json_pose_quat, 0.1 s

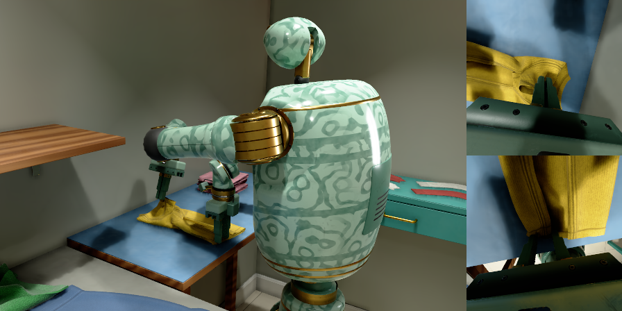R 279 44 19, 0 -1 -100, 0 -100 1, 30. L 531 22 84, 1 34 -94, 100 -1 0, 2. Base. Camera -347 1035 566, 50 -83 -25, -85 -52 4
{"right": {"position": [0.279, 0.044, 0.019], "rotation": [0.003, 1.000, 0.002, 0.002], "gripper": 0.030}, "left": {"position": [0.531, 0.022, 0.084], "rotation": [0.121, -0.699, -0.694, -0.124], "gripper": 0.002}, "base": [0.000, 0.000, 0.000]}

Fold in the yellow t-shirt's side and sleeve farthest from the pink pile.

{"left": {"position": [0.531, 0.013, 0.077], "rotation": [0.108, -0.700, -0.697, -0.111], "gripper": 0.000}}
